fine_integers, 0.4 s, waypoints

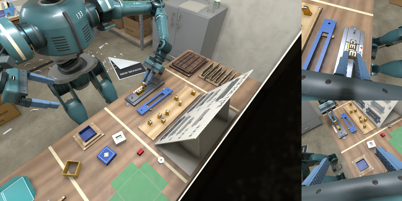R 364 -221 1139, 24 70 -67, 94 -33 0, 110. L 389 187 923, 0 -71 -71, -100 1 -1, 17. Base. Camera 855 -267 1534, -44 47 -76, 73 69 0
36418,-22128,113938,-20483,-14543,-9007,11000,38856,18697,92342,17521,-17758,7344,1707,0,0,0

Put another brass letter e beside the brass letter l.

36410,-22127,113935,-20481,-14542,-9006,11000,38822,18629,90201,17548,-17748,7350,0,-52,-16,2
